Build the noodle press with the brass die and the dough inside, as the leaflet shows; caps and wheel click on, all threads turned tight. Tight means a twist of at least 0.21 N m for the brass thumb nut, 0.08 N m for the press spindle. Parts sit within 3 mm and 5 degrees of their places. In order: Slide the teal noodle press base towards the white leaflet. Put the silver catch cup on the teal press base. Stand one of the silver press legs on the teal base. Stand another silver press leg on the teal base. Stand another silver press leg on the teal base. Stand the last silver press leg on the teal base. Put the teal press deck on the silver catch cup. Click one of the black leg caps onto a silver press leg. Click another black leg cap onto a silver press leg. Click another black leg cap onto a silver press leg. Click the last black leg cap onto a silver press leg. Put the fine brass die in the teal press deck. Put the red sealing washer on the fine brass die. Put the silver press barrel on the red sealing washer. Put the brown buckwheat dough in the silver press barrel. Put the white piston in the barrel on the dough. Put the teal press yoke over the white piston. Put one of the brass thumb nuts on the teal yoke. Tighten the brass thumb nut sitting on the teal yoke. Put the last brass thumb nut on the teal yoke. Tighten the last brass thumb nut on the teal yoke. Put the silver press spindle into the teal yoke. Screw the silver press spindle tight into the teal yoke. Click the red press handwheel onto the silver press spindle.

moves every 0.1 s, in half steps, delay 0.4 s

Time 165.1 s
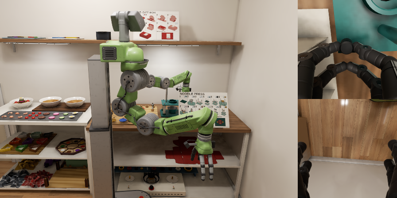C517 R567647460500600500488500599126t518426647i518574647m482574647r482426647e503609496 L587649705500600500504500600015t518514647i518483647m482494643r482506643e530591654

L497534497t500480491i500530487m500518490r500481490
L497522497t500476488i500535483m500523487r500477486
L495510498t500475487i500536482m500524485r500476485
L495498498m500524486
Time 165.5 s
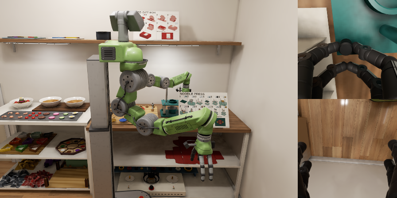C517 R566647459500600500488500599126t518426647i518574647m482574647r482426647e503609496 L588650706500600502504498600014t519513646i518482645m482494643r482506643e530590654

L495490498t500477489i500534484m500522488r500478487
L497490497
hold
L497494497t500478489i500532484m500519489r500480489
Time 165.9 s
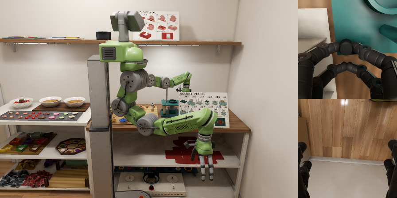C517 R567647460500600500488500599126t518426647i518574647m482574647r482426647e504609496 L588650706499600501504499600013t519512646i518483646m482495643r482505643e530590654

Lt500480490i500529486m500517490r500483490
L497500499t500482491i500527488m500514492r500485492
L497512499t500483492i500526489m500513493r500486493
L497524499i500525489r500487493
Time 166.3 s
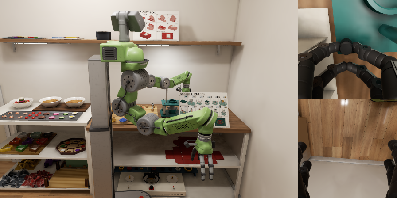C517 R567647460500600500488500599126t518426647i518574647m482574647r482426647e503609496 L588649705500600500504500600014t519513646i518483646m482495643r482505643e530590654

L497532497
L497542497
L497544497t500482492i500527489m500515492r500485492
L497542497t500479490i500531486m500519489r500481489
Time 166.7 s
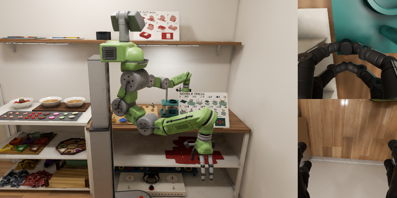C517 R566647460500600500488500599126t518426647i518574647m482574647r482426647e503609496 L588650706500600501504499600014t519513646i518483646m482494643r482505643e530590654

L497528497t500477489i500534484m500522487r500477487
L494514496t500476488i500535483m500523486r500477485
L495500498
L497490497r500478486
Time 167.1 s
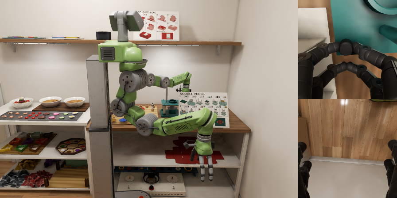C517 R566647459500600500488500599126t518426647i518574647m482574647r482426647e504609496 L588650706500600502504498600014t519512646i518482645m482494643r482505643e531589655

L496488495t500478489i500533484m500521487r500479487
hold
Lt500479490i500532485m500520489r500481489
Li500531485m500519489
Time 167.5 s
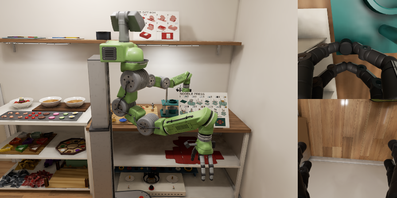C517 R567647460500600500488500599126t518426647i518574647m482574647r482426647e504609496 L588650706499600500505500600014t519512646i518482646m482495643r482504643e530590654

L497500499t500479490i500530486m500518490r500482490
L497506499t500480491i500529487m500517491r500483491
L497508499i500528487m500516491r500484491
L497506497t500481491i500527488m500515492
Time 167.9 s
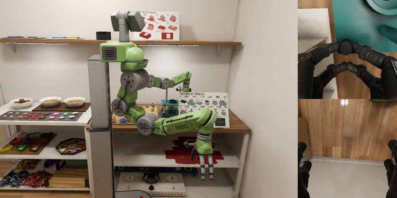C517 R566647460500600500488500599126t518426647i518574647m482574647r482426647e503609496 L587649705500600500504500600014t519513646i518483646m482495643r482505643e530591654

Lt500482492i500526489m500514493r500486493
Lt500483492i500525489m500513493r500487493
Li500525490m500513494
Lt500487495i500519493m500509496r500490495
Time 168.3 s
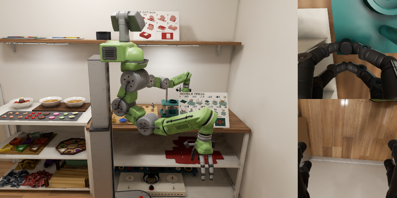C517 R566647460500600500488500599126t518426647i518574647m482574647r482426647e503609496 L587650705500600500504500600014t519513646i518483646m482494643r482505643e530591654

Lt500496498i500507498m500503498r500497498
Lt500501500i500499500m500499500r500501500
Lt500501500r500501500
Lt500501500i500498500m500499500r500501500
Lt500502500i500498500m500498500r500502500
Lt500506500i500494500m500493501r500508501
Lt500511500i500490500m500488502r500513502
Lt500511500i500489500m500488502r500513502
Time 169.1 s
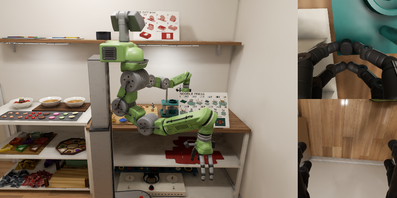C517 R567647460500600500488500599126t518426647i518574647m482574647r482426647e503609496 L587650705500600500504500600018t519515647i518480646m482492644r482507644e530591654

Lt500510501i500494501m500491502r500510502
Lt500507500i500501500m500494501
Li500505501
L497498499i500506500
L497484499t499501501r500501500
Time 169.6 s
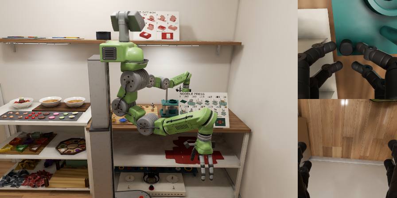C517 R566647460500600500488500599126t518426647i518574647m482574647r482426647e503609496 L587650705500600500504500600036t519523646i518471646m482481645r482519646e529591654

L499470498t499499501
L499462498t500496501
L498464496t500495500
L497476497
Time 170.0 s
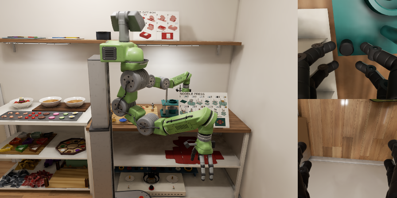C517 R567647460500600500488500599126t518426647i518574647m482574647r482426647e503609496 L587650705500600500504500600037t519528646i518475647m482477646r482523647e529591654

hold
hold
hold
Lt500497500i500503500m500502500r500497500
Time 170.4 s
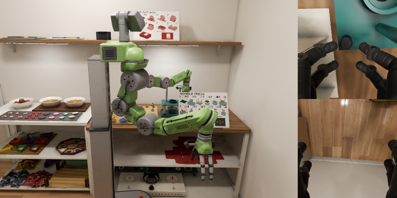C517 R567647460500600500488500599126t518426647i518574647m482574647r482426647e503609496 L587644705500600500504500600033t518525647i518476647m482477646r482523647e530589654

L498498496t500495500i500505500m500504500r500495500
L498498495t500495500i500505500
Lt500495500i500505500m500504500r500495500
Lt500495500i500505500m500504500r500495500
L499498498t500495500i500505500m500504500r500495500
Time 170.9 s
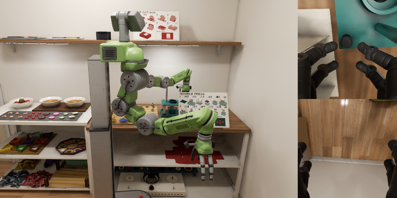C517 R567647460500600500488500599126t518426647i518574647m482574647r482426647e503609496 L587643705500600500504500600028t518522647i518477647m482478646r482522647e530589654

Lt500495500i500505500m500504500r500495500
Lt500495500i500505500m500504500r500495500
Lt500495500i500505500m500504500r500495500
Lt500495500i500506500m500504500r500495500
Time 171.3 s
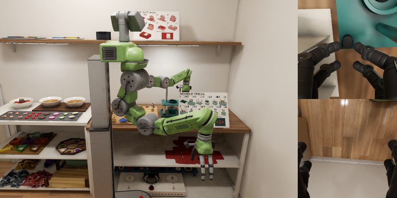C517 R567647460500600500488500599126t518426647i518574647m482574647r482426647e503609496 L587643705500600500504500600016t518516647i518483647m482482646r482516647e530589654

Lt500495500i500506500m500504500r500495500
L497500499t500495500i500506500m500504500r500495500
L497510499m500504500r500495500
L497522499m500504500
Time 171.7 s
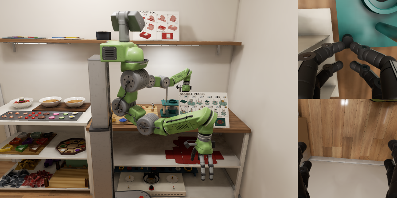C517 R567647460500600500488500599126t518426647i518574647m482574647r482426647e503609496 L588643705500600500504500600004t518510647i518489647m482487646r482511647e530589654

L497528497m500504500
L497534497m500505500
L497546497t500484492i500522488m500520489r500478488
L497554499t500471481i500540471m500537472r500461470
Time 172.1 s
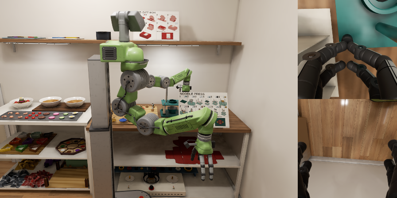C517 R567647460500600500488500599126t518426647i518574647m482574647r482426647e503609496 L588645705500600500504500600000t518506647i518493648m482491646r482506647e530589654

L497554497t500462470i500550454m500547455r500451452
L496550495t500464472i500549456m500545458r500452454
L496534495i500548457r500453455
L495514494t500465473
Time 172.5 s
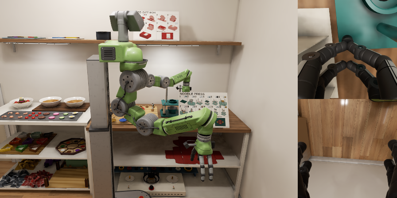C517 R566647459500600500488500599126t518426647i518574647m482574647r482426647e504609496 L588645705500600502504498600000t518505646i518494646m482494646r482504647e531589654

L495498494
L496486495
L496482495
hold
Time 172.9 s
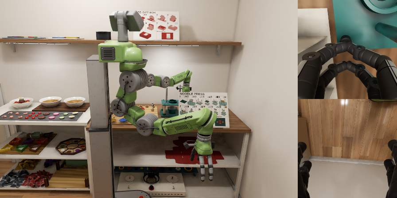C517 R566647459500600500488500599126t518426647i518574647m482574647r482426647e504609496 L588645705499600502505498600000t518503645i518495645m482495645r482504646e531589654

hold
hold
hold
hold
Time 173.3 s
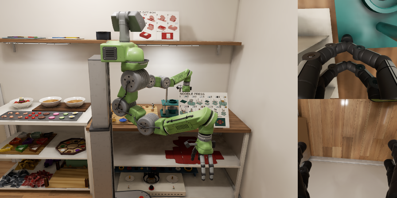C517 R567647460500600500488500599126t518426647i518574647m482574647r482426647e503609496 L588644705500600500505500600000t518503645i518494645m482495645r482504646e530589654

L500500500
L497500499t500470478i500543465m500539467r500458463
Lt500476484i500537474m500532476r500464473
Lt500482489i500529482m500524484r500472481
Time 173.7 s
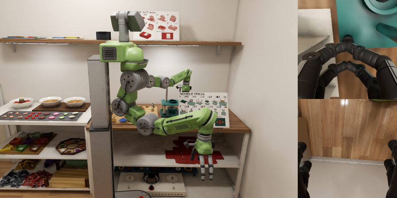C517 R566647460500600500488500599126t518426647i518574647m482574647r482426647e503609496 L587643705500600500504500600000t518503645i518494645m482495645r482504646e530589654

L499498498t500489493i500520489m500516490r500481488
Lt500495497i500510496m500506496r500491495
Lt500498498i500506497m500504497r500495496
Lt500509500i500493500m500493500r500508500
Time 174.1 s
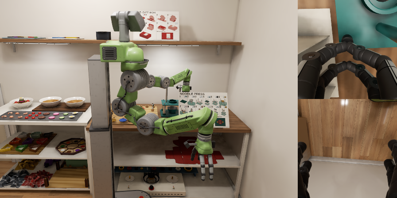C517 R567647460500600500488500599126t518426647i518574647m482574647r482426647e503609496 L588644705500600500504500600000t518503645i518494645m482495645r482504646e530589654

Lt500521500i500479501m500481501r500523501
Lt500524501i500474502m500477502r500527502
Li500480502m500482502r500521502
Lt500507500i500491500m500491500r500510500
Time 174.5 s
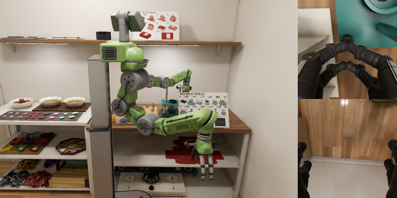C517 R567647460500600500488500599126t518426647i518574647m482574647r482426647e503609496 L588644705500600500504500600000t518506646i518494646m482492645r482504645e530589654

Lt500501500m500498500r500502500
Lt500499500i500501500
Lt500498500i500501500m500501500r500499500
Lm500502500r500499500
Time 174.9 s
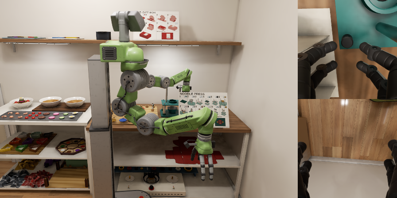C517 R567647460500600500488500599126t518426647i518574647m482574647r482426647e503609496 L588644705500600500504500600040t518529646i518473647m482473646r482527647e530589654

Li500501500r500499500
Lr500499500
Lr500499500
Lt500499501i500501500r500499500
Lm500501501r500499500
Lr500499500
L497504497t500499500m500501500
L497514497
L497524499
L497526499
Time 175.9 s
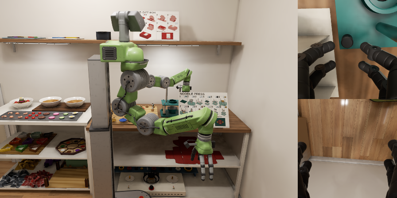C517 R567647460500600500488500599126t518426647i518574647m482574647r482426647e503609496 L588644705500600500504500600039t518528647i518472647m482472647r482528647e530589654

L497520499
hold
hold
hold
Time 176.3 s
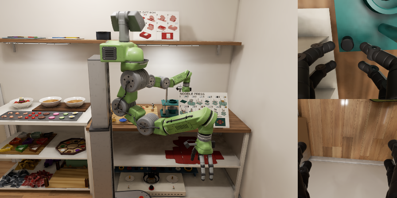C517 R567647460500600500488500599126t518426647i518574647m482574647r482426647e503609496 L588648705500600500504500600039t518527647i518472647m482473646r482527647e530590654

hold
hold
hold
L497496497
hold
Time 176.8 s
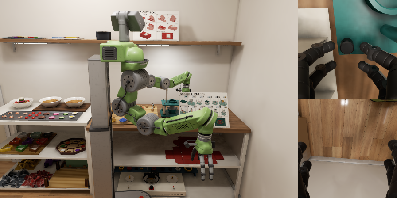C517 R567647460500600500488500599126t518426647i518574647m482574647r482426647e503609496 L588649705500600500504500600039t518527647i518472647m482473646r482527647e530591654

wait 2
Lt500494500i500506500m500505500r500494500
Lt500488500i500512500m500511500r500488500
Lt500487500i500513500m500512500r500488500
Lt500495500i500509500
Lt500489496i500516494m500515495r500485494
Lt500476487i500533481m500531483r500468482
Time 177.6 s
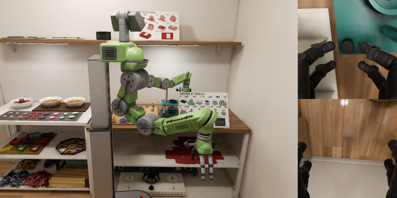C517 R567647460500600500488500599126t518426647i518574647m482574647r482426647e503609496 L587649705500600500504500600037t518526647i518473647m482474646r482527647e529591654

Lt500466478i500546466m500541469r500458468
Lt500469481i500542471m500530478r500469478
Lt500469482i500543472m500530480r500470480
Lt500468481i500544470m500531479r500469479
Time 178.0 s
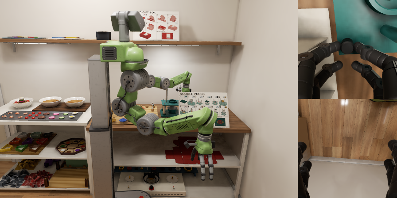C517 R567647460500600500488500599126t518426647i518574647m482574647r482426647e503609496 L587649705500600500504500600015t518516647i518484647m482490644r482510644e529591654

L498496496m500531478
hold
Lt500469482i500543471m500531479r500470479
hold
L498494496t500470483i500542472m500530480r500471480
L498490496
L498488496i500542473m500529480
Lr500472481
hold
